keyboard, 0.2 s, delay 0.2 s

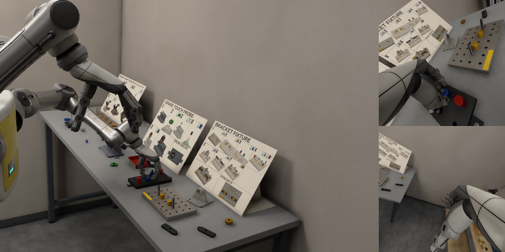R -163 274 816, 0 100 0, 98 0 22, 104, tips 9 -10 133, 25 112 135, 7 113 135, -11 113 131. L -127 773 1626, 0 100 0, -100 0 5, 23, tips 15 -31 134, 26 -70 135, 6 -70 135, -11 -44 71. Base. Camera 815, 2 31 95, 100 -7 0

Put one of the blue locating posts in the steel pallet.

L> s1 x14 thumb 0 -3 0 index 0 4 0 middle 0 3 0
